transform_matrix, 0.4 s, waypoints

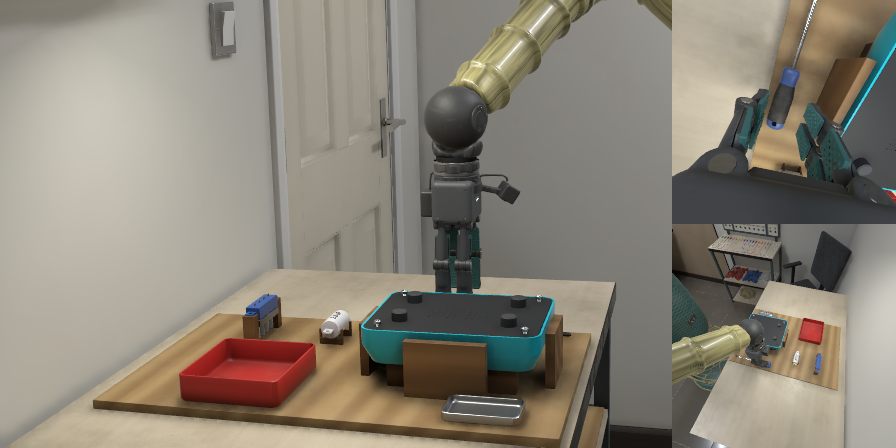R 617 -124 938, 0 1 -100, 6 100 1, 48. Base. Camera 394 1362 1339, 25 -95 -20, -97 -25 -4
matrix: -0.998 0.063 0.002 0.617 0.063 0.998 0.009 -0.124 -0.001 0.009 -1.000 0.938; gripper: 0.048
base: 0.000 0.000 0.000

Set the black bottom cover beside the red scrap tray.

matrix: -0.968 0.250 0.004 0.616 0.250 0.968 0.003 -0.124 -0.003 0.004 -1.000 0.997
